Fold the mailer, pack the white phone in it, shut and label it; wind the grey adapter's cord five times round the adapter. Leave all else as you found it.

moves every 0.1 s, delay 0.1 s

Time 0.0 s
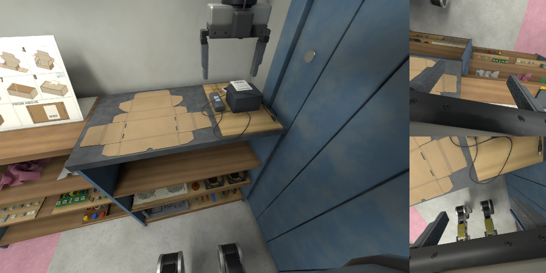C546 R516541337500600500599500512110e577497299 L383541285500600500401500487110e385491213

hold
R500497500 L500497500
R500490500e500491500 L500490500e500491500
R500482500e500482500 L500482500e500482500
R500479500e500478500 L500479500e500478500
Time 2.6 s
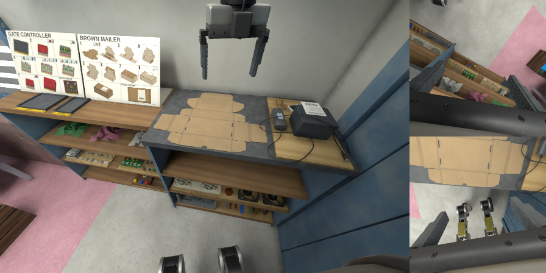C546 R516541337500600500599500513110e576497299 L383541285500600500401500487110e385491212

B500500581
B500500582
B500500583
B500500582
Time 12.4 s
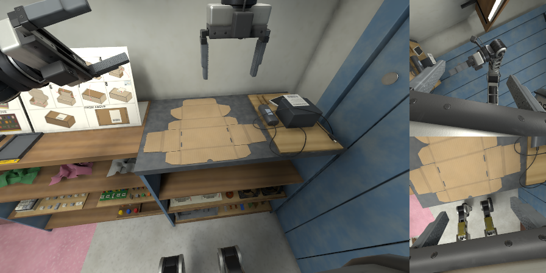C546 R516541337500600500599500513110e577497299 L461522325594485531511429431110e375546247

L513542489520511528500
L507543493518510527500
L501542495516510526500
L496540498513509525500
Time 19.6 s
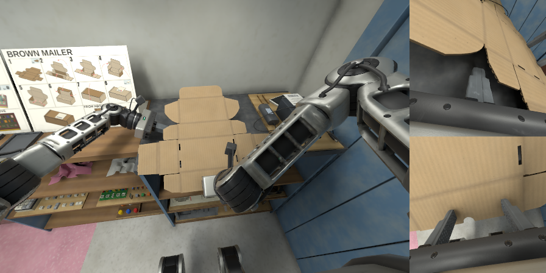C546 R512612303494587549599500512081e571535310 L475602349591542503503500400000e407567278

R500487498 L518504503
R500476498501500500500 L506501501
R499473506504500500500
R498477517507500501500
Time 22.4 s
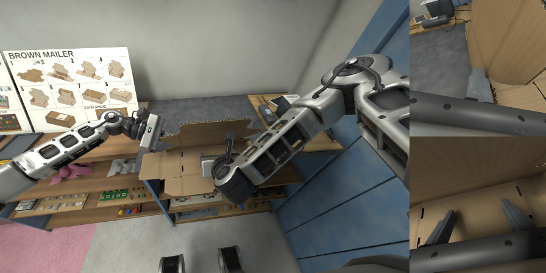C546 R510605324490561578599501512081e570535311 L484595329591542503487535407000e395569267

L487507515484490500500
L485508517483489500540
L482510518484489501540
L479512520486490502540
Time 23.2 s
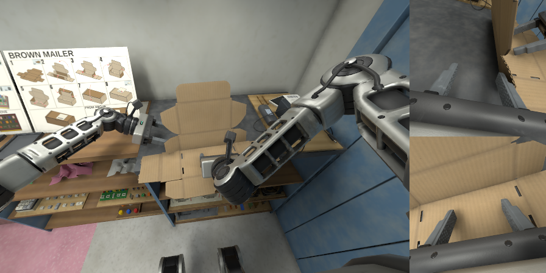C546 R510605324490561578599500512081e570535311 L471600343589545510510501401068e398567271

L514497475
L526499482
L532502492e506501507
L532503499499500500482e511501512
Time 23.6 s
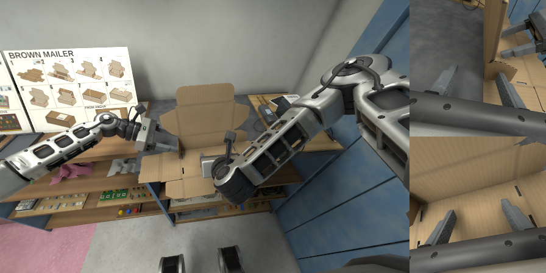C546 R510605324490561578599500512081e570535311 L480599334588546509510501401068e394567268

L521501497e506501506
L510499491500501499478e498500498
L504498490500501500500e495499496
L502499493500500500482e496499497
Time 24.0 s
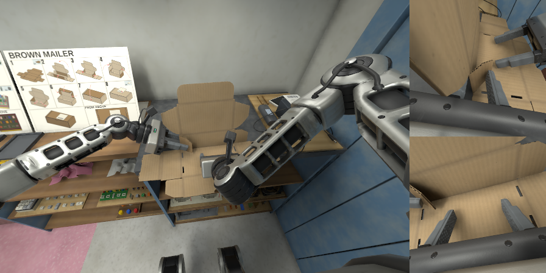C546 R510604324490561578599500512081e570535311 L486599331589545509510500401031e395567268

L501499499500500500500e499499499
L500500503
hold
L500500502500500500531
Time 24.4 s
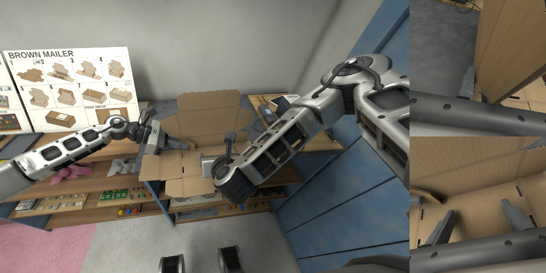C546 R510605324490561578599500512081e570535311 L486599331589545510511500401013e395566268

L500500497
L501500493
L500501492
L498501492
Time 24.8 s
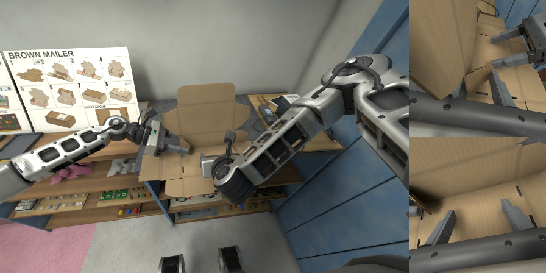C546 R510605324490561578599500512081e570535311 L486598329589545510511501401044e393566267

L487496494
L475491496
L468488497
L471488498
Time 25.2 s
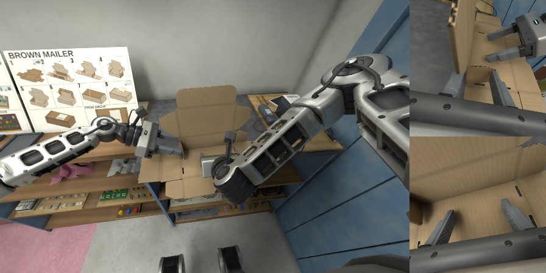C546 R510605324490561578599500512081e570535311 L477595326588546510511500401044e388564262

L482492499
L494498501
hold
hold
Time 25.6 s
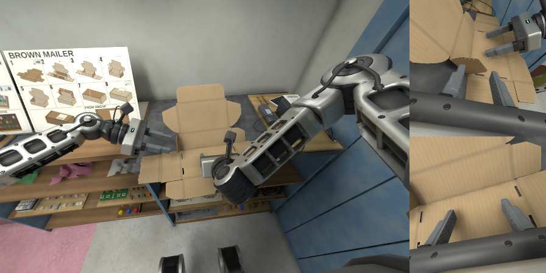C546 R510605324490561578599500512081e570535311 L472593326589545510511500401044e386562259

hold
hold
L500501502
L500502502
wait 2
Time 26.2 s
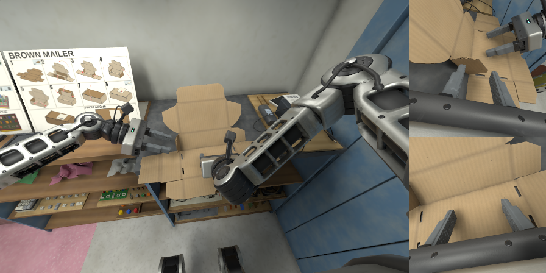C546 R510605324490561578599500512081e570535311 L472593326589545510511500401044e386562260

hold
R503513498488500498500 L501502481500496500460
R503514499480499497500 L503503460500491499460
R502514498477499496500 L504504451500489499476
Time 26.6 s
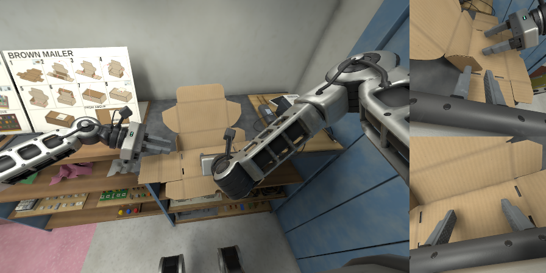C546 R510605324491570571599500513081e573531311 L473594318588545516517501401000e382561252

R502514498476499496500 L505505452500490499500
R503514498477499496500 L506508453500490499500
R503514498478498496500 L508510455500490499500
R503513497482498497500 L508508464500492499500
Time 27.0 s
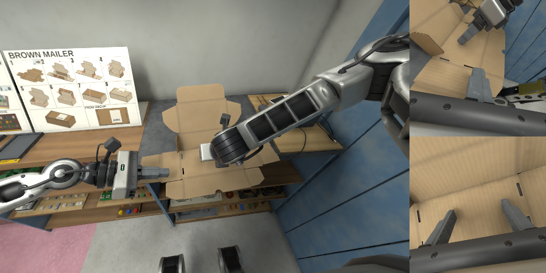C546 R510605325494586550599500513081e576526309 L475596299585544528531501405000e376556239

R503513497486498497500 L507507474499494499500
R503512497488498497500 L506507477499495499500
R503512497488498497500 L507507477500495499500
R503512497487498497500 L508510480500495500500
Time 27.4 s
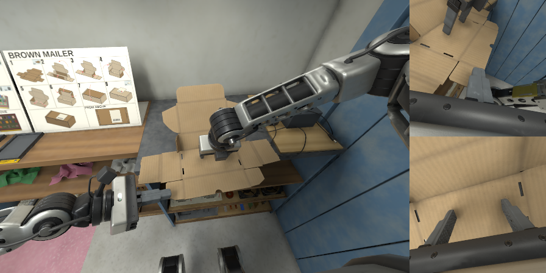C546 R510606325496595531599500514081e578523308 L478600285583543537541500409000e374554230

R503512498487498497500 L510513483500495500500
R503512498487498497500 L510515485500494500500
R503512498485498497500 L513522493500494500500
R503512498482498497500 L518532504500493500500e528550476
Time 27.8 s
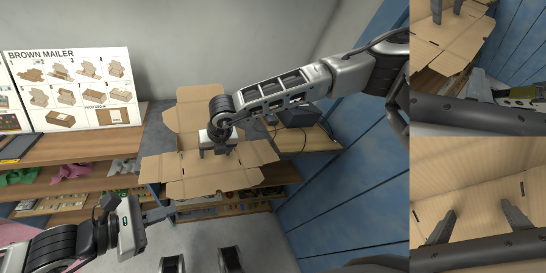C546 R510606325498599512599500515081e577524309 L483606279579542544548500412000e378567220

R503511498486498497500 L517530521500495500500e532549489
L513519535e524534513
L508497531e511516521
L504476513e501503512
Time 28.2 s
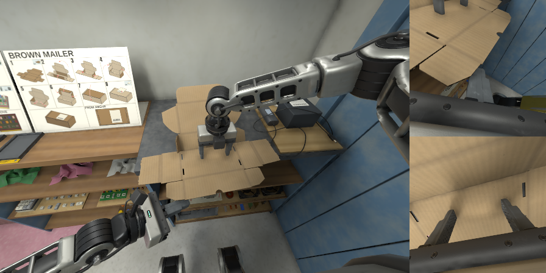C546 R510606325500600501599500516081e575526309 L489615289577542547552500415000e388581219

L501465507499499500500e497497508
L499465511498499499500
L498469517495499496500
R502512499499499500500 L497477522490499493500
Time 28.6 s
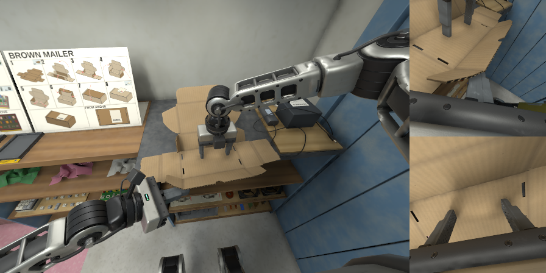C546 R510606325500600501599500516081e576525309 L488601294578543546553495415000e387580227

L497484524487500492500
L497489525486500492500
L496495526486501492500
L495500525487503493500
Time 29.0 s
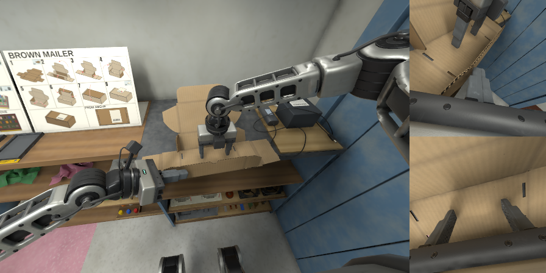C546 R510606325500600501599500515081e575526309 L487596302582543537551474418000e386577236

L495502515495505497500
L494502500506506501500
L493503490512507504500
L491504487514508505500
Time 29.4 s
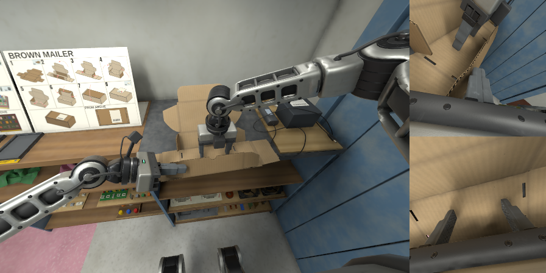C546 R509606325499600501599501515080e575526309 L486596303587542527541473413000e385575240

L488507486513509505500
L487509484512511505540
L486511479510511505540
L487511474508510505540
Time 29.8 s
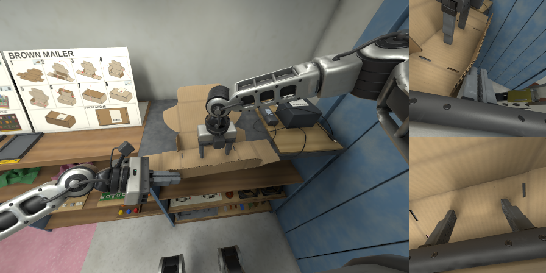C546 R509606325500600501599500515080e575526309 L482598297588542522529490405021e382572236

L488509478506509504532
L491505487504508503500
L494501506
L498497525
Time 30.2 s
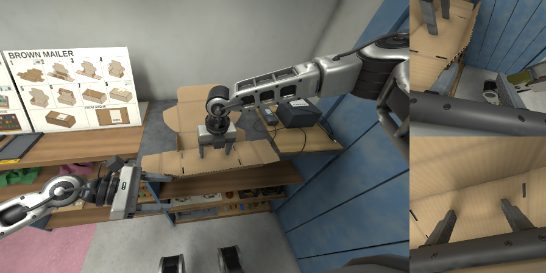C546 R510606325500600501599500515080e575526309 L477600290588545515517500401068e379568231

L507496529500500500500
L518499523
L526502514
L528504508500500500482
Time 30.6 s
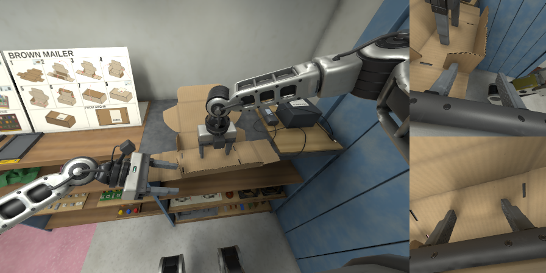C546 R510606325500600501599500515080e575526309 L482599299588545515517500401068e383573238

L520502509
L508499512500500500466
L501498512
L499498509500500500490
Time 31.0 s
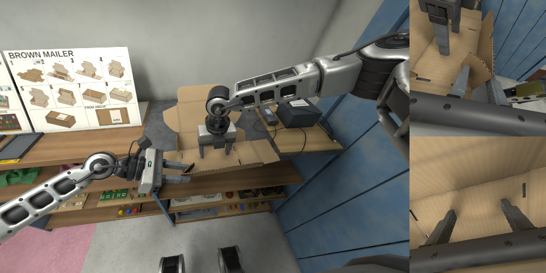C546 R510606325500600501599500516081e575526309 L489599304588545515516500401030e389578246

L500499504500500500482
L500499500
L501500498500500500497
L500500499500500500531
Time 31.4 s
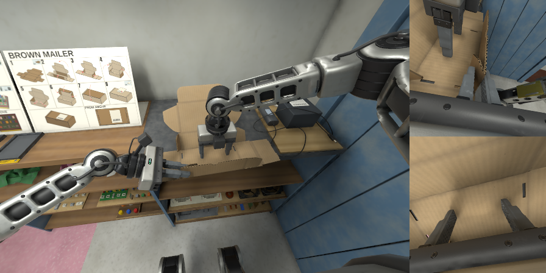C546 R510606325500600501599500516081e575526309 L489599304588545515516500401011e389578246

L500500503
L499500507
L499500509
L498501510
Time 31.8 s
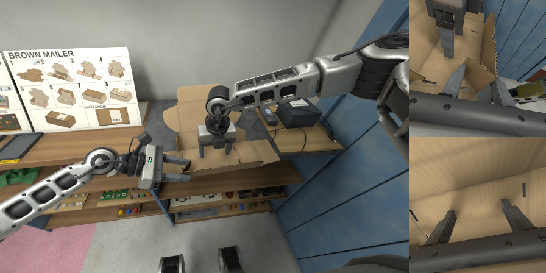C546 R510606325500600501599500516081e575526309 L489599306588545515516500401044e390578247

L490497506
L478492500
L470488496
L468487496
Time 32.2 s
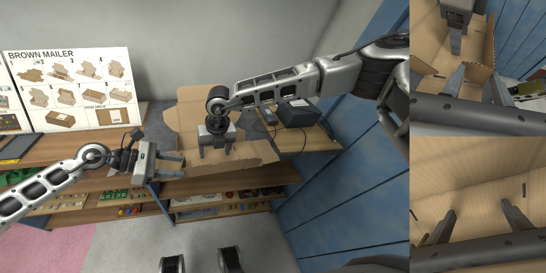C546 R509606325499600501599500516080e575526309 L482596307588545515516500401044e388576246

L478491497
L492497498
hold
hold
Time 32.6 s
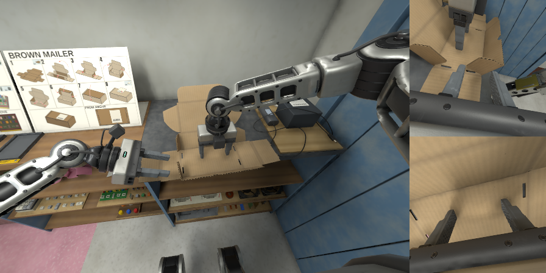C546 R509606325500600501599500516080e575526309 L475593306588545515516500401044e383571240

hold
R504497496496506502500 L501497503504506504536
R506484495493513504488 L502493505508512507500
R507474498493516505500 L503491505509515508500
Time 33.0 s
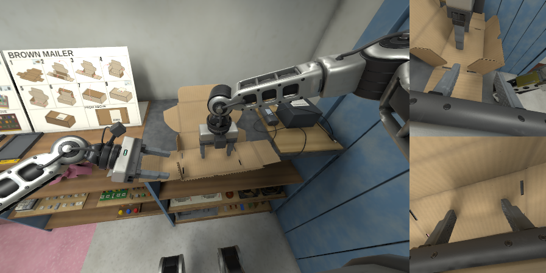C546 R511605324498600497600502509081e577526309 L475592306587548511510505401076e383571242

R510474498493516505500 L503491504509515509500
R517482499493516505500 L503491504509514509500
R523488501493516505500e529496486 L503492504509514509500
R527491502493516505500 L503492504509515508500
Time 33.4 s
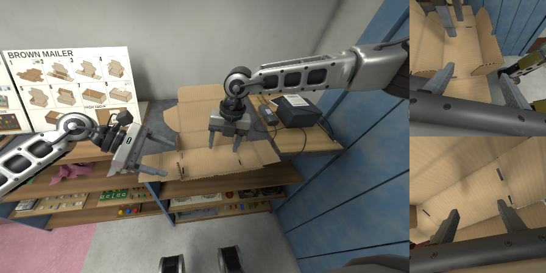C546 R518595324488599488598510481068e589523303 L476588308580560499484520403080e387569254

R530494502494516504500 L503492504509515508500
R531495502494516504500 L504493504509515509500
R530495504493516505500 L505495505509514509500
R528497508493517505500 L507498505509514508500
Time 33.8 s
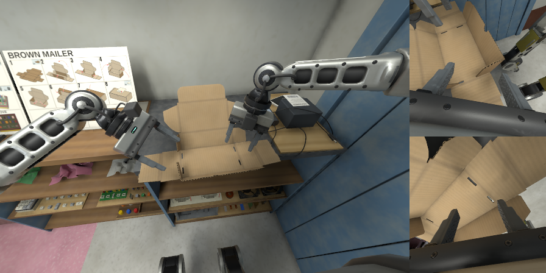C546 R530592325479596484590513459068e599524297 L478585310572569491462528412080e391567262

R526500512493517504500 L508500505509515508500
R525501517493516504500 L508501505509515509500
R524502519494516504500 L509501506510514509500
R523502520494516504500 L509500505510514508500
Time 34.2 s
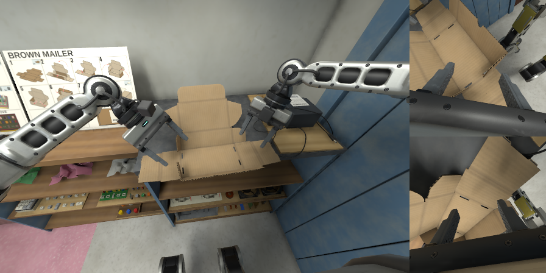C546 R541592331467592480576514437068e608527290 L481585312560579487440533427080e397564272

R520502521493516505500 L509500505509515508500
R514503524493516505500 L509501505509515508500
R506505526494516504500e492502508 L509501505509514509500
R499505528494516504500 L509501505509514509500
